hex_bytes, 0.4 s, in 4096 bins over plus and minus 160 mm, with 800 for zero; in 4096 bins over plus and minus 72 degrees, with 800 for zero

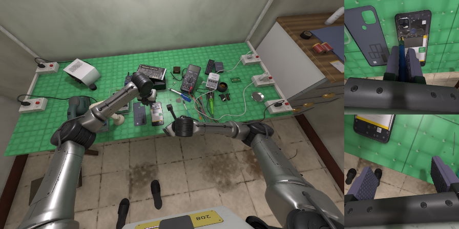R 3 608 200, -26 90 34, 79 0 61, 94. L -131 578 330, 0 100 1, 99 0 -14, 13. Camera 668, 0 92 40, 100 0 0

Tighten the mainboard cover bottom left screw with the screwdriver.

8008008008008008000067F980C80E806803DA5E93
